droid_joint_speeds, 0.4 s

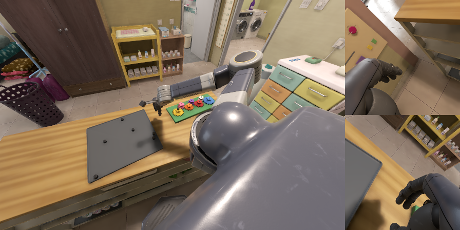R joints 75 100 -113 108 52 -51 79, 471 -381 904, 0 0 -100, 90 -44 0, 32, tips 15 23 124, 24 70 125, 6 70 125, -10 40 66, -22 39 59. L joints 108 4 -62 126 12 -92 -10, 331 410 875, 0 0 -100, -86 -50 0, 96, tips 15 12 123, 21 -106 124, 4 -106 125, -13 -107 122, -28 -104 102. Torso joints 561. Base. Head -50 48. Camera 84 -61 1421, 43 -51 -74, -76 -65 0

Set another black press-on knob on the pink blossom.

[-0.56, -0.11, 0.06, 0.07, -0.12, -0.27, 0.25, 0.67, 0.000, 0.000, 0.000, 0.000, 0.000, 0.000, 0.000, 0.000, 0.000, 0.000, 0.000, 0.000, 0.000, 0.000, 0.000, -0.06, 0.00, 0.07, 0.00, 0.00, -0.01, 0.00, 0.00, 0.000, 0.000, 0.000, 0.000, 0.000, 0.000, 0.000, 0.000, 0.000, 0.000, 0.000, 0.000, 0.000, 0.000, 0.000, -0.001, 0.000, 0.000, 0.000, 0.00, 0.00]
